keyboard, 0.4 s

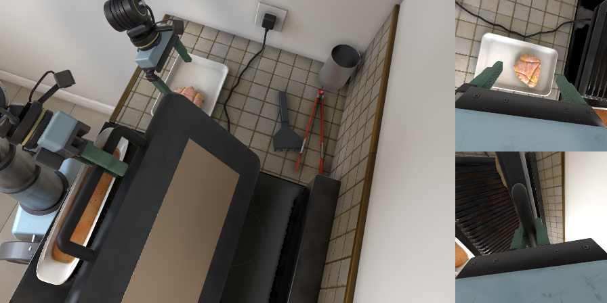R -138 552 202, 78 58 -24, 55 -81 -18, 18. L -65 765 539, 50 85 -16, -31 0 -95, 110. Camera 883, 7 92 40, 100 -8 0

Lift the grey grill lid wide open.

R> r1 x17
